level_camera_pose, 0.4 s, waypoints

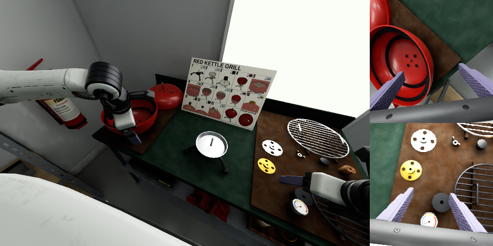R 370 427 129, 15 90 40, 90 3 -43, 84. L -208 365 337, -15 92 35, 37 39 -85, 128. Base. Camera 501, 0 72 70, 100 0 0
R592607282515590540590503457084 L448591334485592535537539415128 B500500500

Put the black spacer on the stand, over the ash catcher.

R594607280530592524559502419084
